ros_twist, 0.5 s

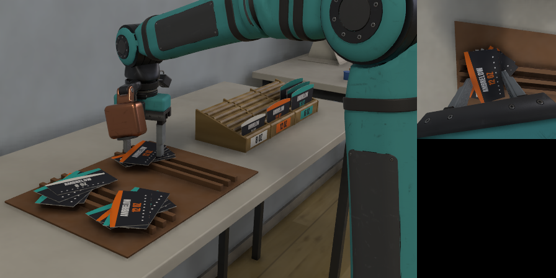R 658 -214 28, 0 0 -100, -96 -28 0, 65. Camera 16 602 430, 48 -81 -34, -86 -51 2

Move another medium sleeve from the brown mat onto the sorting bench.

twist: {linear: {x: -0.004, y: -0.001, z: 0.017}, angular: {x: 0.00, y: 0.01, z: -0.02}}
gripper: {position: 0.057}
